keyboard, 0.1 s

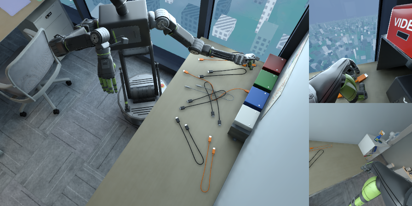R -274 1001 624, 0 100 0, 10 0 -99, 96, tips 15 -12 123, 21 106 124, 4 106 125, -13 107 122, -28 104 102. L 581 1521 1023, 45 88 -18, -38 1 -92, 18, tips 17 -24 106, 17 -70 108, 6 -44 74, -10 -40 66, -21 -39 60. Base. Camera 1526, -7 89 44, 100 8 0

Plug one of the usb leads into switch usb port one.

L> f3 x1
